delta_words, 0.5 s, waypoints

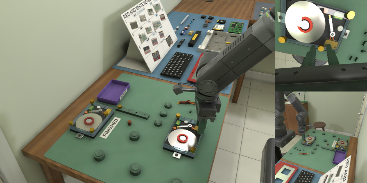R 197 568 574, 0 100 0, 10 0 100, 25. Base. Camera 616, -1 59 81, 100 2 0

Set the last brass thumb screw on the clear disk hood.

R left 28 up 28 away 16 ccw 23 B500500500
